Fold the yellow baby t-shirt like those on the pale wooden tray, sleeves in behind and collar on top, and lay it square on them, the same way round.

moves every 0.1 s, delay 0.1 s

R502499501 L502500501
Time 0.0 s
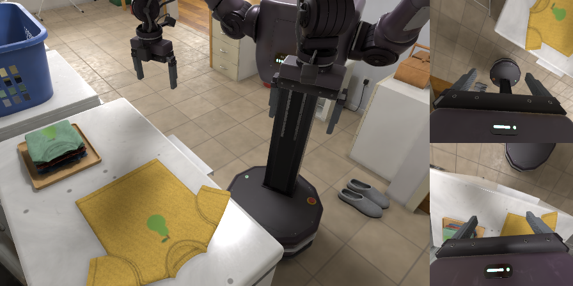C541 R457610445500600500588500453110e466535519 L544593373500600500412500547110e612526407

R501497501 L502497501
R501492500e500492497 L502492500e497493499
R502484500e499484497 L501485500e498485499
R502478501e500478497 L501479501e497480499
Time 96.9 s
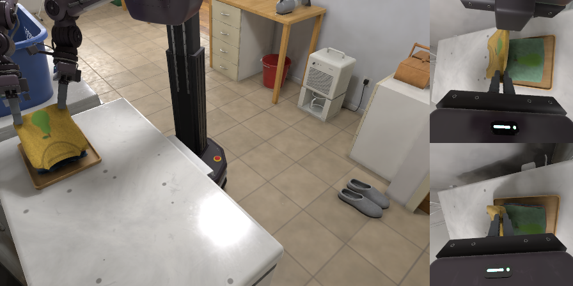C541 R360627417512587452444546569007e342549524 L383627435489578439444546569007e458542473

L502499501499500499500e505528493
Le507530493
Re504503496 L502500501500500500500e506529495
L502500500e506530496
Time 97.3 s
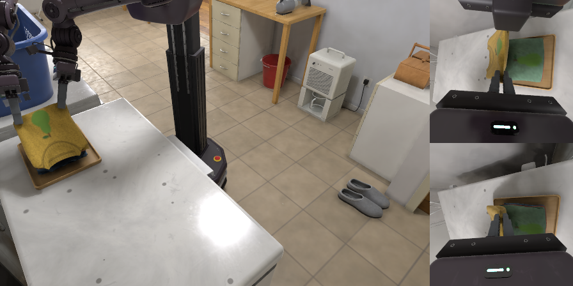C541 R360627417512587452444546569007e342548523 L382627436489578439444546569007e461551470

Le505530498
R501496500 Le504529501
Le502527503
R501500502 Le501520503
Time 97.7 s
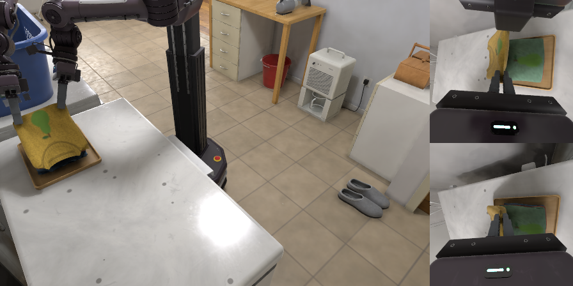C541 R360627417512587451444546569007e342550524 L382627435489578439444546569007e463564469

R500501503 L500501503499500500500
R498503505499500500500 L498503505
R497505507499500499500 L497505507499500500500
R496505507 L497505507499500499500
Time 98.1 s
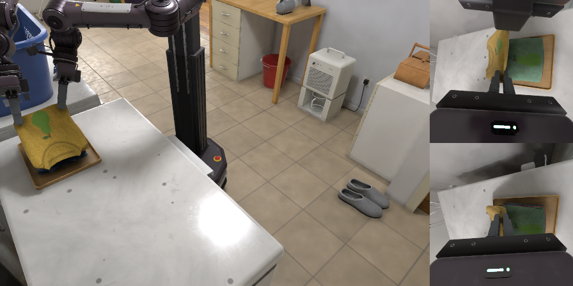C541 R359628417512586451444546569007e341550525 L382628436489578439444546569007e463569470

R497506507499500499500 L497506507499500499500
R497508507 L497507507499500500500
R496508508499500500500 L497508507499500500500
R496508508 L496508508499500499500
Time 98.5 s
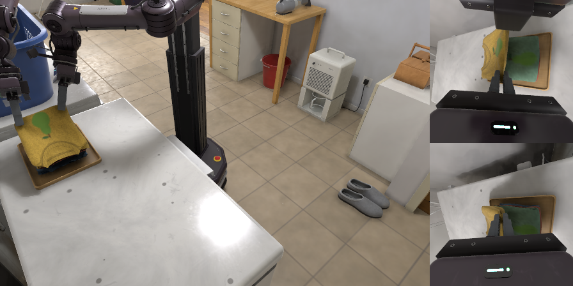C541 R357632421513586450445548568007e338553528 L380632439490577437445548568007e460571473

R495508508499500499500 L496508509498500499500
R496509508498500499500 L496509508
R496509508498500499500 L496509508
R497509507 L496509507499500499500
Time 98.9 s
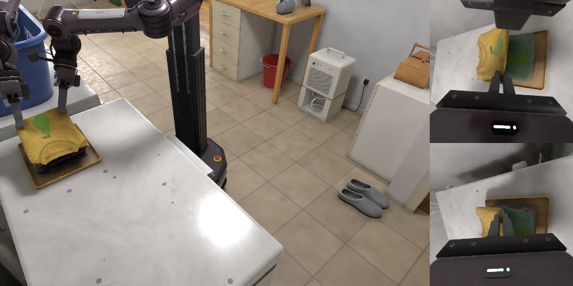C541 R354636424514585448445550567007e335555532 L377636442491576436445550567007e456573476

R496509506499500499500 L497509507
R497510506 L497509507499500499500
R497509507499500499500 L498509506
R497508506 L498509506499500500500
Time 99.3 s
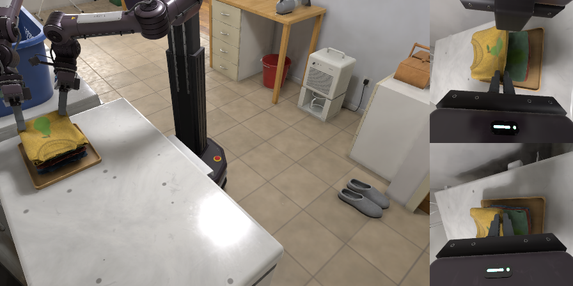C541 R352640426515584448446551567007e334557534 L375640444492576435446551567007e454574478

R498508506499500500500 L498508505499500500500
R499507504 L499507505
R498506504499500500500 L499506505499500500500
R498505503 L500505504
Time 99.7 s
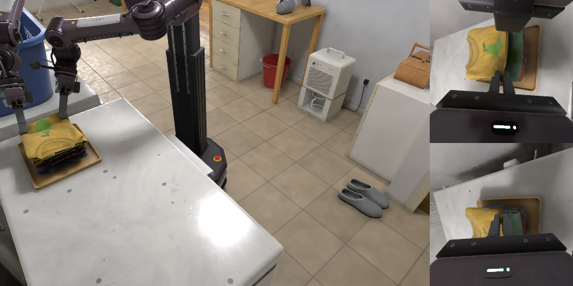C541 R351644428516583447446552566007e332559536 L374644447492575434446552566007e452576480

hold
hold
R502499501
hold
hold
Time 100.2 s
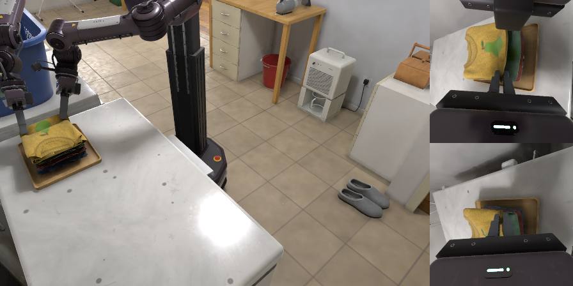C541 R350646429516583446446553566007e332560536 L373645447492575434446553566007e452577481

R500500502 L501500501
L500500502
R500501503501500500500 L500501504501500500500
R499501504 L500501504
